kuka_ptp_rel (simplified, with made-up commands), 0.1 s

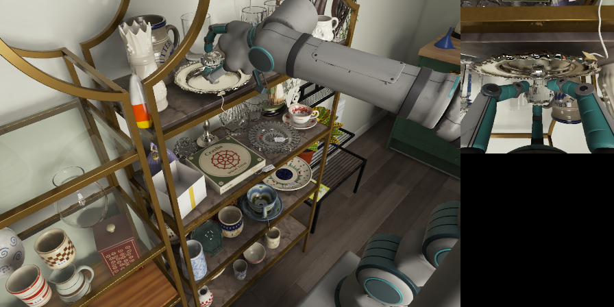R joints -12 -23 4 103 -18 38 -39, 592 1 435, 87 -1 -50, 26 86 43, 43, tips 0 -28 178, 28 16 177, -29 17 178. Camera -19 480 754, 59 -50 -64, -67 -74 -4

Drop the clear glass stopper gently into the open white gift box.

PTP_REL {A1 -0.01, A2 0.12, A3 -0.09, A4 -0.23, A5 0.07, A6 0.19, A7 -0.09}
GRIP(27.8)
